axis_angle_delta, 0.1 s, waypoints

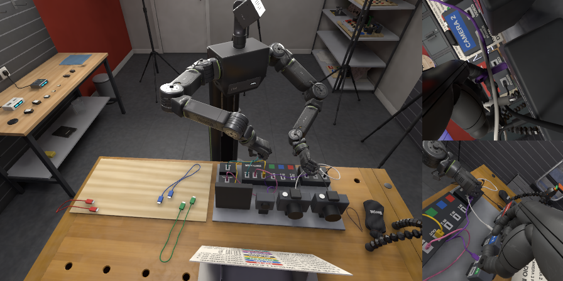R 568 -193 257, -5 2 -100, 46 89 0, 8, tips 15 25 91, 15 54 92, 5 36 62, -9 33 55, -18 33 50. L 643 97 87, 87 41 -27, -45 89 -10, 1, tips 13 -27 92, 19 -43 93, 6 -38 52, -9 -36 47, -18 -35 43. Base. Camera 1067 -601 925, -68 28 -68, 42 91 -4

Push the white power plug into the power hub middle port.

right position: -0.1 0.0 0.0; rotation: 0.53 -0.85 -0.05 0.1; gripper: 0.8; thumb: 0.0 0.0 0.0; index: 0.0 0.1 0.0; middle: 0.0 0.0 0.0; ring: 0.0 0.1 -0.1; little: 0.1 0.0 -0.1
left position: -0.1 -0.1 -0.1; rotation: 0.85 -0.48 -0.21 0.4; gripper: 0.0; thumb: 0.3 -0.8 -0.3; index: -0.2 0.7 -0.4; middle: 0.0 0.0 0.0; ring: 0.0 0.0 0.0; little: 0.1 0.1 0.1
base: 0.0 0.0 0.0
